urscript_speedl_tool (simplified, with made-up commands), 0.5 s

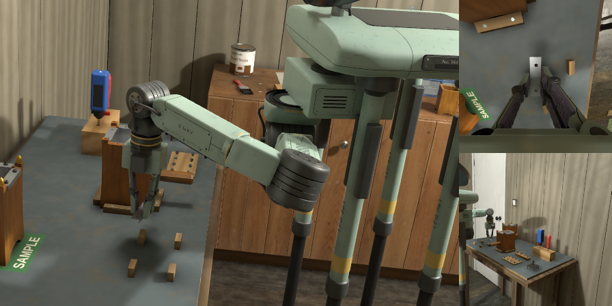R -119 719 1346, 0 100 0, 97 0 -23, 18. Base. Camera 816, 4 39 92, 99 -10 0

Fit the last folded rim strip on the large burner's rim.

speedl(in_tool([0.040, -0.028, -0.095, 0.00, 0.01, 0.68]), a=5)
rq_move(228)
set_base([0.000, 0.000, 0.000])
